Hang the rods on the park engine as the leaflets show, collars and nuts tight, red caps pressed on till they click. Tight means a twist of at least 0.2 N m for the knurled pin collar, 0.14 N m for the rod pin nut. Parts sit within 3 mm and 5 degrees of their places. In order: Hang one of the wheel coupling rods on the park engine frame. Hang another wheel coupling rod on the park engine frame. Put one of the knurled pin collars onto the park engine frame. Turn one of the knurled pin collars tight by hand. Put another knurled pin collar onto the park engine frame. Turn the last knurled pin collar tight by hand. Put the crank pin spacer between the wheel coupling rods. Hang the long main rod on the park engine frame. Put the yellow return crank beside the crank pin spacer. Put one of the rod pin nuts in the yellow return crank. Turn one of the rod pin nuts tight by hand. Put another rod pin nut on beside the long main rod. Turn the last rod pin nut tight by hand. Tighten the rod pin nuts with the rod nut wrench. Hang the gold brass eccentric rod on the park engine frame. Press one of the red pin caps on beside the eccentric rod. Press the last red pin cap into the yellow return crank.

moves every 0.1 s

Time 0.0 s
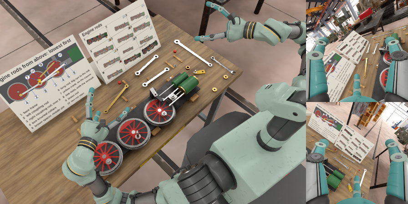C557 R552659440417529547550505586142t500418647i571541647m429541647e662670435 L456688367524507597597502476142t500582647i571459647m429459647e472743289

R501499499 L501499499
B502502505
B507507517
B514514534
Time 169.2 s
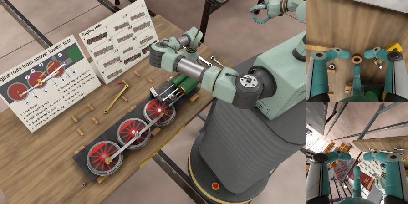C557 R636714533431558543457516411034t500475633i522513633m479512633e744676487 L549766479500600500599500490038t500527633i523487633m477487633e508685426

Lt500494500i496503500m504503500
Li495503500m505503500
Lt500496500i495503500m505503500
Lt500497500i495503500m505503500
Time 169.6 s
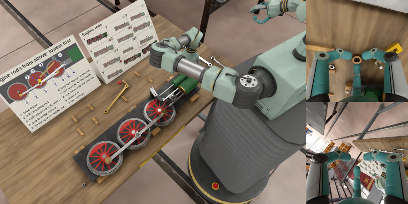C557 R636714533431558543457516411034t500475633i522513633m479512633e744676487 L549766479500600500599500490026t500521633i518490633m482490633e508685426

Lt500497500i495503500m505503500
Lt500497500i495503500m505503500
Lt500501499i499500499m501500499
Lt500499498i496502497m504502497
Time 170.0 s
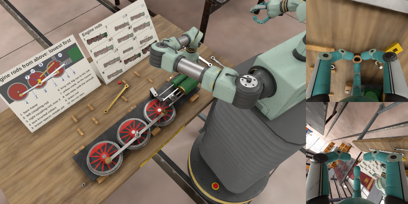C557 R636714533431557544457516411034t500475633i522513633m479512633e744676487 L549766479500600500599500490020t500519633i515492634m485491634e508685426

Lt500496497i493504495m507504495
Lt500494497i491505494m509505494
Li492504495m508504495
hold
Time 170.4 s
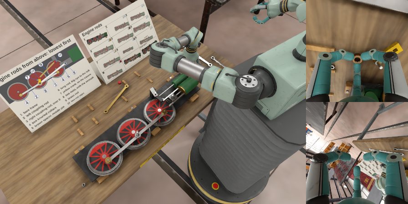C557 R636714533431558543457516411034t500475633i522513633m479512633e744676487 L549766479500600500599500490018t500519632i514492632m486492632e508685426

hold
L500495498
L500491498
L499485499
L501479500
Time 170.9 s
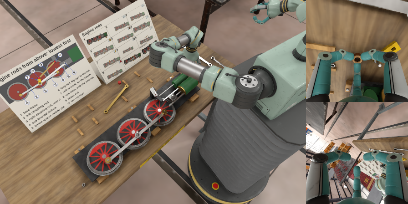C557 R636714533431558543457516411034t500475633i522513633m479512633e744676487 L549764479500600500599500490018t500518632i514492632m486492632e508684426

L508471507
L516461513501498500500
L517446513504493501500
L512436505507486501500
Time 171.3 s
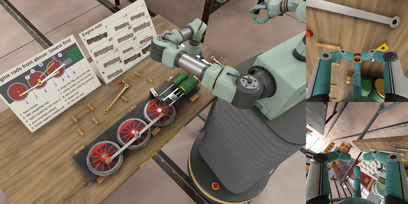C557 R636714533431558544457516411034t500475633i522513633m479512633e744676487 L552756482500600501600500491018t500518632i514492632m486492632e509677429

L494438484512479501500
L476447463515474501500
L462461446516472500500
L456472437516473499500
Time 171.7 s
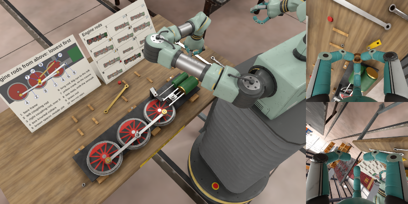C557 R636714533431557543457516411034t500475633i522513633m479512633e744676487 L548735475496599516598501518018t500518632i514492632m486492632e501667416

L454481433513474497500
L454487432511475496500
L454491431508476495500
L454494430506477495500
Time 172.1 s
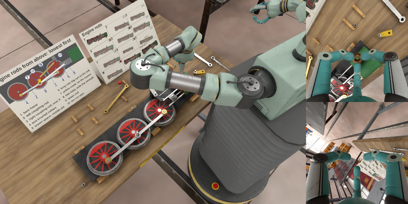C557 R636714533431557544457516411034t500475633i522513633m479512633e744676487 L532730454493596528589493545018t500518632i514492632m486492632e490669384

L455496430503477494500
L456498429501478494500
L457500429499478493500
L457502428497479493500
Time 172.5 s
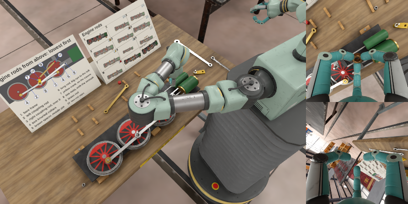C557 R636714533431557544457516411034t500475633i522513633m479512633e744676487 L517729431493595529574486566018t500518632i514492632m486492632e492672350

L458503428495479493500
L459504428494479493500i493505495
L460505428492479493500
L461506428491479493500
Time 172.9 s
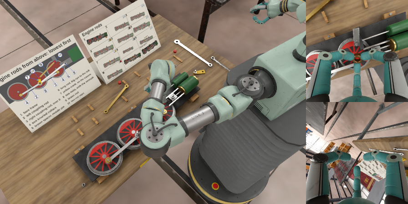C557 R636714533431557544457516411034t500475633i522513633m479512633e744676487 L504731407495597522555484582018t500518632i515492632m486492632e503674324

L462507428489479494500
L463508428488480495500e529501466
L464510428488480495500e525500471
L466512431489481496500e522499475
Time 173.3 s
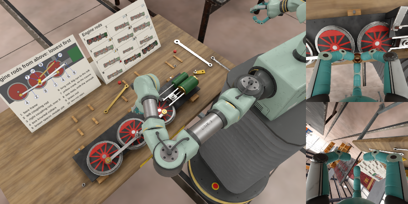C557 R636714533431558544457516411034t500475633i522513633m479512633e744676487 L491734384498600509533492594018t500518632i515493632m486492632e513675311

L472513441491484497500e517498482
L479513455493488499500
L488508473
L495504487498497500500
